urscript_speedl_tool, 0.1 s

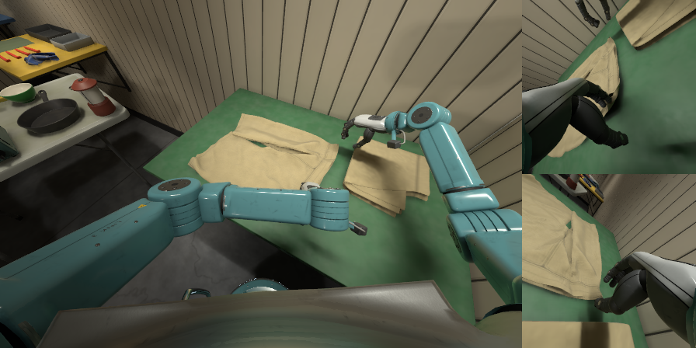R 329 448 471, -10 98 14, -57 -17 81, 36, tips 15 21 124, 21 72 126, 4 72 125. L 129 487 220, -12 99 -5, -17 -7 -98, 70, tips 15 -4 125, 21 -90 126, 4 -89 125. Base. Head -4 54. Camera 551, 0 81 58, 100 0 0

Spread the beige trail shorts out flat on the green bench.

speedl(in_tool([0.000, 0.000, 0.000, 0.00, 0.00, 0.00]), a=5) # right
rq_move(161) # right
set_thumb([0.000, 0.000, 0.000]) # right
set_index([0.000, 0.000, 0.000]) # right
set_middle([0.000, 0.000, 0.000]) # right
speedl(in_tool([0.004, 0.007, 0.064, 0.00, 0.00, 0.00]), a=5) # left
rq_move(68) # left
set_thumb([0.000, 0.000, 0.000]) # left
set_index([0.000, 0.000, 0.000]) # left
set_middle([0.000, 0.000, 0.000]) # left
set_base([0.000, 0.000, 0.00])
set_head([0.00, 0.00])
